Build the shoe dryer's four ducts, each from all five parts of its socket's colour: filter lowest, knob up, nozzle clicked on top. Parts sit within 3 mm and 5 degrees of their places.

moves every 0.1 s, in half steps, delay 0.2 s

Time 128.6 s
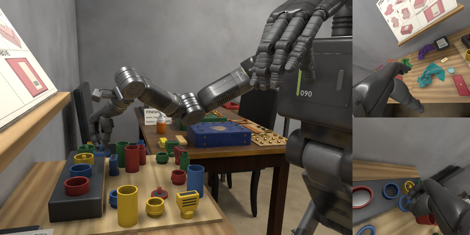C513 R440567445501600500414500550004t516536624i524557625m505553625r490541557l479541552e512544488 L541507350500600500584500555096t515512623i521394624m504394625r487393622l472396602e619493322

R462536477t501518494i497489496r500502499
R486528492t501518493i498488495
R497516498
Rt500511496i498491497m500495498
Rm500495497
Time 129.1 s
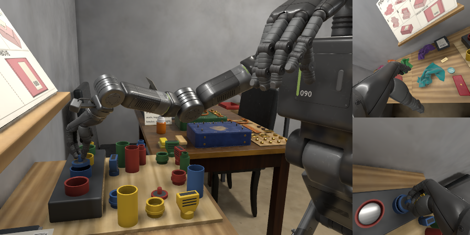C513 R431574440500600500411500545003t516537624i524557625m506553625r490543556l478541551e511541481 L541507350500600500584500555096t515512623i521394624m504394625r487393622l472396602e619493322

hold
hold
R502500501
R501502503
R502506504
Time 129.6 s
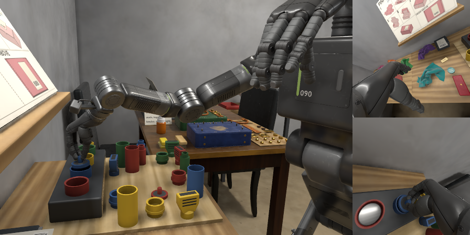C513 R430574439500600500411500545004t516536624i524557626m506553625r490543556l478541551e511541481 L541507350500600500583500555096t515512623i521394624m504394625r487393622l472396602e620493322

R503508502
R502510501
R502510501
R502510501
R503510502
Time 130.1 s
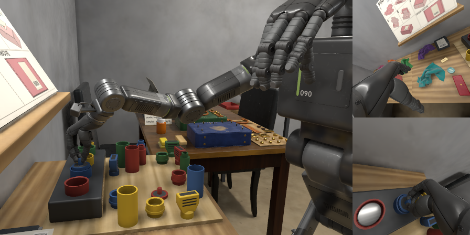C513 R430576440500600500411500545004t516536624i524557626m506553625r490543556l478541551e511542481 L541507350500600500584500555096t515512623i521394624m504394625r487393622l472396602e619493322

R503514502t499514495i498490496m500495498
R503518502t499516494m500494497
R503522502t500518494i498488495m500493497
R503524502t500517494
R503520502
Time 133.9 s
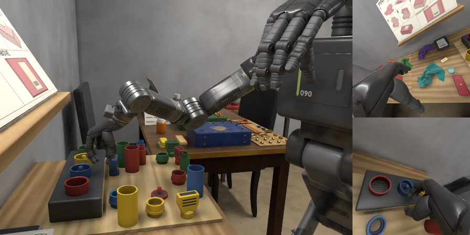C513 R452577439499600500404499527028t515525624i524568625m506568626r490540566l479539560e518554496 L541507350500600500584500555096t515512623i521394624m504394625r487393622l472396602e619494322

R614528496501470498500
R613532498501470498500
R607536497499472497500
R594538498498476499500
R571538498500482500500
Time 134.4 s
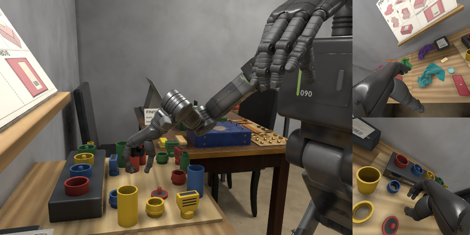C513 R480585439499600500400499503028t515525624i524568625m506568626r490540566l479539560e528563509 L541507350500600500584500555096t515512623i521394624m504394625r487393622l472396602e619493322

R545536499500490500500
R522526499
R507514500501498498500
hold
hold
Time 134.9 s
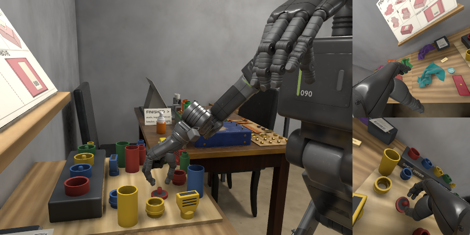C513 R490592439500600500400500494028t515525624i524568625m506568626r490540566l479539560e533566514 L541507350500600500584500555096t515512623i521394624m504394625r487393622l472396602e619494322

hold
R503508499t500503500i500497500m500497500
R501520498t500505500i500495500m500495500
R503524499t500505500i500495500m500495500
R500516500t500505500i500495500m500494500
R502508501t500504500i500495500m500494500
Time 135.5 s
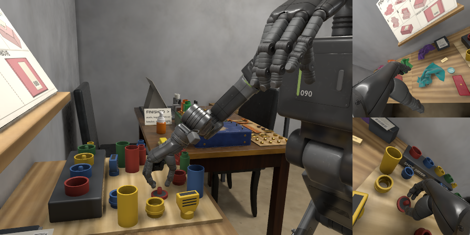C513 R490595438500600501400500494021t515529624i524565626m506565626r490540566l479539560e534567514 L541507350500600500584500555096t515512623i521394624m504394625r487393622l472396602e619493322

Rt500504500i500495500m500494500
Rt500504500i500494500m500494500
Rt500504500i500494500m500494500
Rt500499500i500494500m500499500
Rt500502499i500498499m500498498
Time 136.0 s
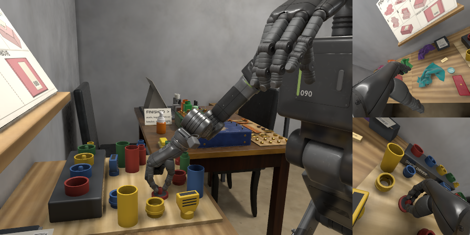C513 R490597438500600500400500494008t515534625i524557626m506557626r490540566l479539560e535567514 L541507350500600500584500555096t515512623i521394624m504394625r487393622l472396602e619493322

Rt501510497i499496498m500495497r500500499l500500499
Rt502518494i498495497m500492496r500500497l500500497
Rt501516495
Ri498494498r500500497
Rr500500497l501501498
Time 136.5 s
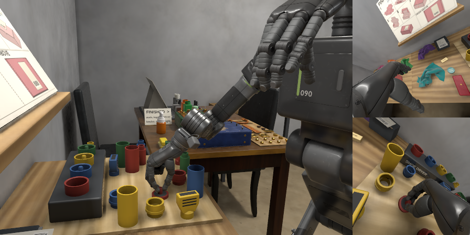C513 R490597438500600501400500494005t516535624i524555625m506556625r490540564l479539558e535567514 L541507350500600500584500555096t515512623i521394624m504394625r487393622l472396602e619493322

R497488498l501501498e491492499
R487470495r500500497l501501498e482488491
R468452488r500500497l500500498e470482480
R447442480
R430440472r500501497l500500498
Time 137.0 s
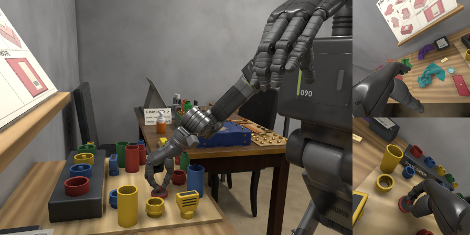C513 R488594438500600500400500494005t516535624i524555626m507556625r490540560l479540555e532565512 L541507350500600500584500555096t515512623i521394624m504394625r487393622l472396602e619493322

R416440468
R413444466
R411446465r499501499l500501499
R413450466t501516494i499493497m499492496l500501499
R411452465t501518494i498492497m499491496r499501499
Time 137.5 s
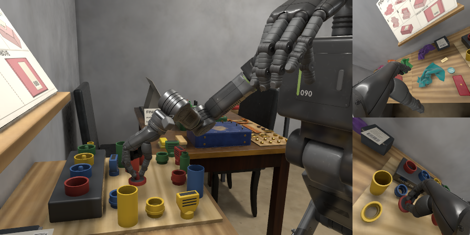C513 R469580430500600501400501494005t516535624i524555626m507556625r490541557l479540552e521557499 L541507350500600500583500555096t515512623i521394624m504394625r487393622l472396602e619493322

R408456466t501520493i498491496m499490495r500501499
R408464463t501519493
R413476466
R422494470r500501500
R442510479
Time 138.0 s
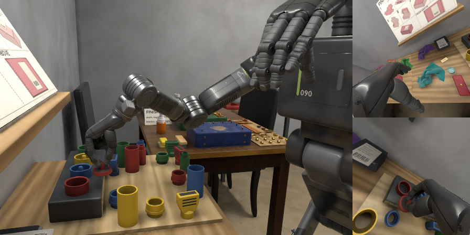C513 R446570421501600501400501494004t515536624i524555625m506556625r490542556l478541551e513545483 L541507350500600500583500555096t515512623i521394624m504394625r487393622l472396602e620493322

R467522489
R488522497
Rt501516494i498492497m500491496
Rt500513496i499494498m500492497
hold
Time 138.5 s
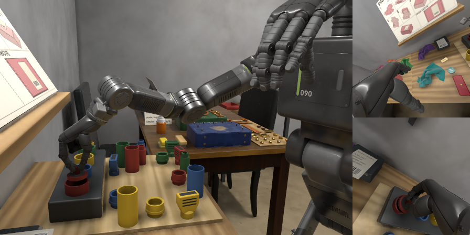C513 R436574417500600501400500494004t515536624i524555625m506556625r490543556l478541551e512541477 L541507350500600500583500555096t515512623i521394624m504394625r487393622l472396602e620493322

hold
R500498500
R498502499
hold
R500502500
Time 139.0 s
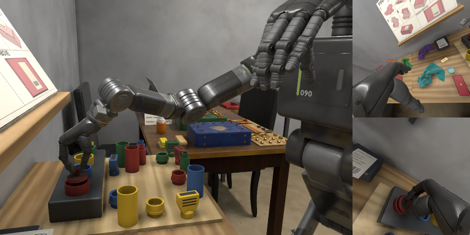C513 R436574417500600501400500494005t515536624i524555625m506556626r490543556l478541551e512541476 L541507350500600500583500555096t515512623i521394624m504394625r487393622l472396602e620493322

R502502501
R502506501
R502508501
R502510501
R503510502
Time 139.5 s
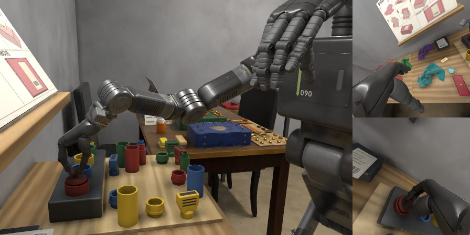C513 R435575416500600500400500494005t515536624i524555625m506556626r490543556l478541551e512542476 L541507350500600500584500555096t515512623i521394624m504394625r487393622l472396602e620493322

R503512502t501515495
R502514501t501516494i498493497m499491495
R502518501t502518493i498492497m499490495
R503520502t502519493e500504507
R502520504
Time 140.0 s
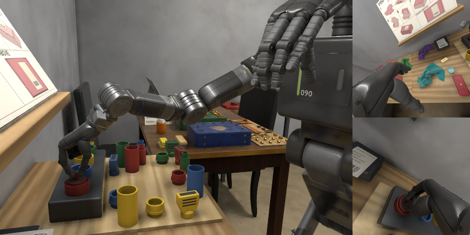C513 R435577416500600500400500494004t515536624i524554625m506555625r490543556l478541551e513543476 L541507350500600500584500555096t515512623i521394624m504394625r487393622l472396602e619493322

R502520504
R501520503
R501520503
R501520503
R502520504
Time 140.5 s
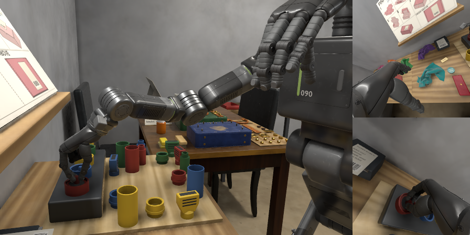C513 R436580417499600500400499494003t515536624i524554625m505555625r490543556l478541551e513543477 L541507350500600500584500555096t515512623i521394624m504394625r487393622l472396602e619494322

R502522504
R501520503
hold
hold
hold
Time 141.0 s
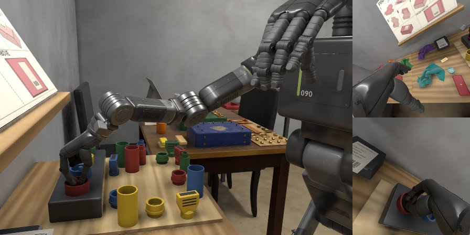C513 R436583417499600500400499494003t515536624i524554625m505555625r490543556l478541551e513544477 L541507350500600500584500555096t515512623i521394624m504394625r487393622l472396602e619494322

R501506503t501510497i499496499m500495498
R502502501t500499500i500499500m500499500
R502500501i500501500m500501500
R502498501t500499500i500502500m500502500
Rt500499500i500503500m500503500
Rt500498500i500503500m500504500
R502490501t500495500i500508500m500508500r500498503l500499502
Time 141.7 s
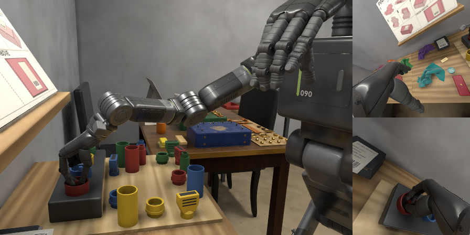C513 R435582416500600501400500494007t515534624i525556625m505556625r490543556l478541551e513544477 L541507350500600500584500555096t515512623i521394624m504394625r487393622l472396602e619494322

R502482501t500496500i499506500m501508500r500497504l500498505
R502472501t500498500r500498506
R502468501m501501500
R502474501t500501500r500500503l501500502
Rr500500502l501500502
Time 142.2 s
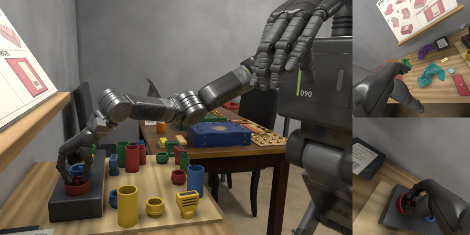C513 R436579416500600501400500494019t515530624i524563625m506565625r490540561l478539556e512543477 L541507350500600500584500555096t515512623i521394624m504394625r487393622l472396602e619493322

Rm500499500r500500502
Rr500500502l500500502
Rr500500502
R502486501t500494500i500506500m500506500r500500502
R503466502t500488500i500512500m500511500
R512440500t500484500i500516500m500516500
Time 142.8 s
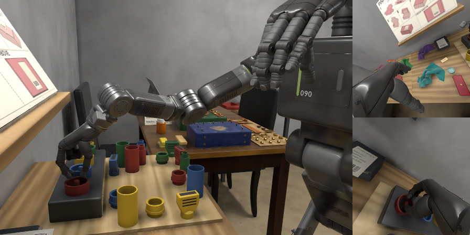C513 R436577416500600501400500494018t515530624i524563625m506564625r490540565l478539559e512542477 L541507350500600500584500555096t515512623i521394624m504394625r487393622l472396602e619493322

R526424495t500482500i500518500m500518500
R548424487t500485500i500515500m500515500
R573434479i500509500
R590454475
R599464471
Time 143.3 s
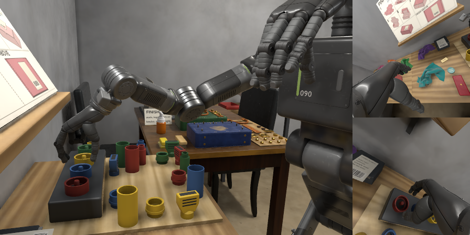C513 R442562415500600500400500494063t515508625i524586625m506586625r490540566l478539559e511540477 L541507350500600500584500555096t515512623i521394624m504394625r487393622l472396602e619493322

R602478470e512518491
R602492470e514522488
R588522474e520530491
R562562481e526544499
R533584492e528546512
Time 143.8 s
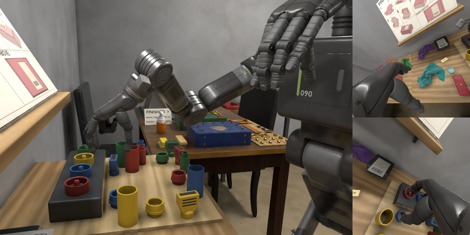C513 R466556408499600500400499494068t515505624i524588625m506588625r490540566l478539559e514546475 L541507350500600500584500555096t515512623i521394624m504394625r487393622l472396602e619494322

R513586498e524540514
R504568500498500499500e518528513
R502552501
R502530501
R502514501
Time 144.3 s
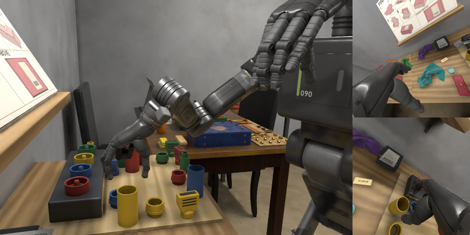C513 R472575406500600500400500494068t515505624i524588625m506588625r490540566l478539559e520554478 L541507350500600500584500555096t515512623i521394624m504394625r487393622l472396602e619494322

hold
hold
R501512503t500503500i500497500m500497500
R501528503t500505500i500495500m500495500
R501532503t500505500
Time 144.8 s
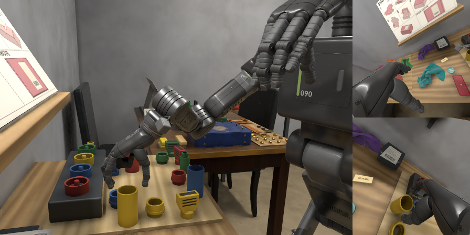C513 R472578406500600500400500494067t515506624i524588625m506588625r490540566l478539559e520555479 L541507350500600500584500555096t515512623i521394624m504394625r487393622l472396602e619493322

R501522503t500505500i500495500m500495500
R502512501t500504500i500495500m500495500
Rt500504500i500495500m500495500
Rt500504500i500495500m500495500
Rt500504500i500495500m500495500
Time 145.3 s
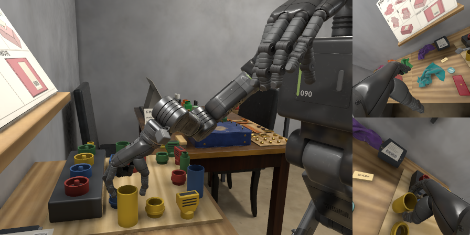C513 R472584406500600500400500494052t515513624i524580625m506580625r490540566l478539559e522557479 L541507350500600500584500555096t515512623i521394624m504394625r487393622l472396602e619494322

Rt500504500i500495500m500495500
Rt500505500i500498500m500498500
Rt501518497i499492499m500493498r500500498l501500498
R501484503t502531492i498486497m500487496r500500497
R498458503t503534490i498483496m500485495l501500497
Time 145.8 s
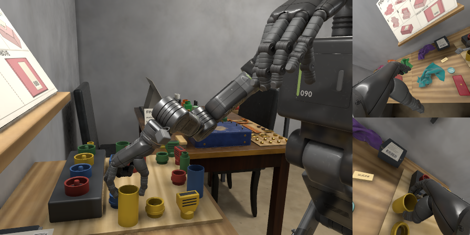C513 R472584406500600500400500494046t515515625i524576626m506576625r490540566l479539559e522557479 L541507350500600500584500555096t515512623i521394624m504394625r487393622l472396602e619494322

R490430513t503535490i498480495m499482494r500500497
R477416531r500500497l501500498
R461420554l500500498
R442434577r500500497l500500498e469464547
R433454588e474468559
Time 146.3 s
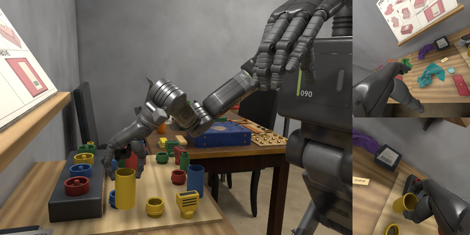C513 R467569411500600500400500494043t515517624i524575625m505575625r490540561l479539555e517552481 L541507350500600500584500555096t515512623i521394624m504394625r487393622l472396602e619494322

R427464594r500501497l500501498e477472561
R427468594e481474559
R427466594
R427466594r499501498l500501498
R427466594
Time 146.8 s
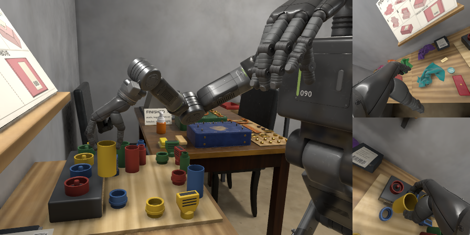C513 R449560433500600500400500494043t515517624i524575625m505575625r490541558l479540553e512545495 L541507350500600500584500555096t515512623i521394624m504394625r487393622l472396602e619494322

R428468592
R426468593t504535490r500502499
R432484585
R445508572
R462530552
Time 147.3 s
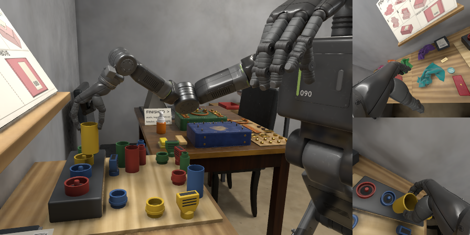C513 R431553455500600500400500494043t515517624i524575625m505575625r490543556l478541551e509537505 L541507350500600500584500555096t515512623i521394624m504394625r487393622l472396602e619493322

R481538528
R495530509
R502514501
hold
hold
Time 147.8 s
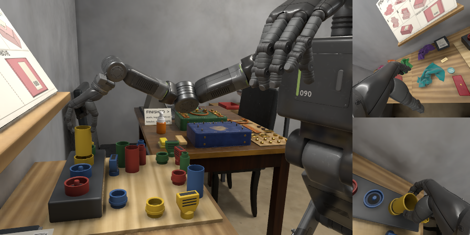C513 R425560463500600500400500494043t515517624i524575625m505575625r490543556l478541551e510538507 L541507350500600500584500555096t515512623i521394624m504394625r487393622l472396602e619493322

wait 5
R504496498
hold
hold
hold
hold
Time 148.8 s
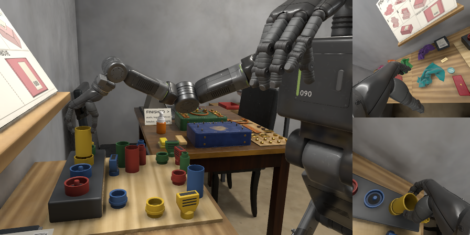C513 R425560462500600500400500494043t515517624i524575625m505575625r490543556l478541551e510538507 L541507350500600500584500555096t515512623i521394624m504394625r487393622l472396602e619493322

R504498500
R504500500
R503504499
R503506499
R503510499
R503508499
R502508501
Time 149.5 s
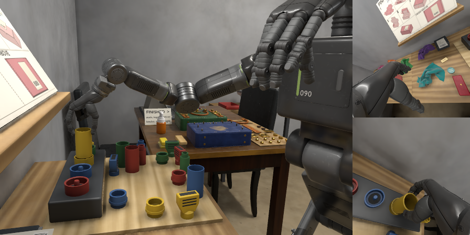C513 R425562462500600500400500494043t515517624i524575625m505575625r490543556l478541551e510539508 L541507350500600500584500555096t515512623i521394624m504394625r487393622l472396602e619493322

R503512499
R503514499
R503516499
R502518501
R502522501i497481496m501483496l500501500
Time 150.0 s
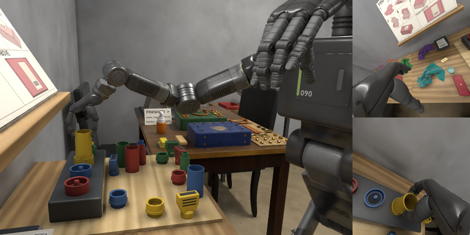C513 R425563462499600500400499494043t515517624i524575625m505575625r490543556l478541551e511540508 L541507350500600500584500555096t515512623i521394624m504394625r487393622l472396602e619493322

R503524502
R503526502
R502528501
R502530501
R503530502
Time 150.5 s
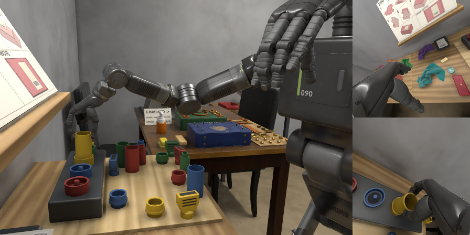C513 R425565463499600499400499494043t514517624i524575625m506576625r490543556l478542551e511541508 L542507350500600500584500555096t515512623i521394624m504394625r487393622l472396602e619494322

R503528502
R503524502
hold
hold
R504512500t502518497i499490499m500491498
R503504499t499500500i500499500m500499500
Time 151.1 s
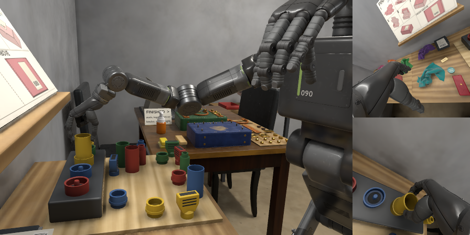C513 R425567462499600499400499494043t515517624i524575625m506576625r490543556l478542551e511541508 L542507350500600500584500555096t515512623i521394624m504394625r487393622l472396602e619494322

R503500499t500499500i500501500m500501500
R503498499t500499500i500502500m500501500
Rt500499500i500502500m500502500
R504492500t500498500i500503500m500502500
R504474500t501492500i500508500m500509500r500498503l501498502
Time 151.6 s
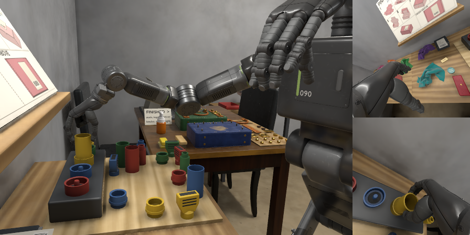C513 R425567462500600500400500494049t514514625i524578626m506578626r490543556l478542551e511541507 L541507350500600500584500555096t515512623i521394624m504394625r487393622l472396602e619494322

R507452504t501490500i500511500m500513500r500499503l500499502
R520436521t501492500i500508500m500509500r500498507l500499504e495478527
R537442543t500497500m500503500r500499504l500499503
R553472567l501497504
R562508579r500500502l501498503
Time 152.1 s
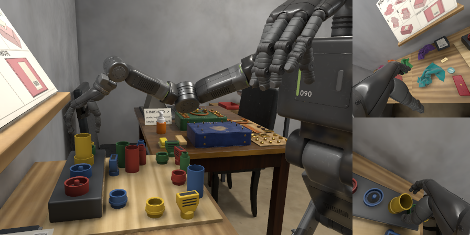C513 R428557466500600500400500494069t515505625i524588626m506590626r490541562l478541555e511538513 L541507350500600500584500555096t515512623i521394624m504394625r487393622l472396602e619494322

R567530587l501499503
R566536584r500500502
R566540581r500500502
R561546576l500500501
R550554560
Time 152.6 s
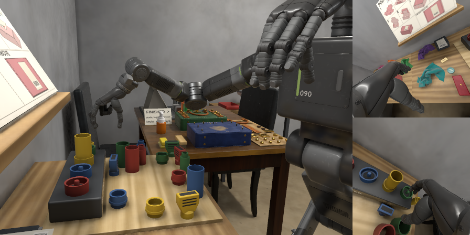C513 R443563487500600500400500494069t515505625i524588626m506589626r490541564l479538558e524540537 L541507351500600500584500555096t515512623i521394624m504394625r487393622l472396602e619494322

R536560540r500499501l500501501
R520554521
R509542508
R503524502
hold
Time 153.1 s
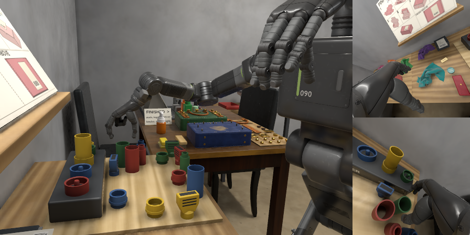C513 R451576496500600500400500494069t515505625i524588626m506589626r490540566l479539559e535541548 L541507351500600500584500555096t515512623i521394624m504394625r487393622l472396602e619494322

hold
hold
R503512499t500504500i500496500m500495500
R501526498
R502532497t500504500i500496500m500495500
R501522498t500504500i500496500m500495500
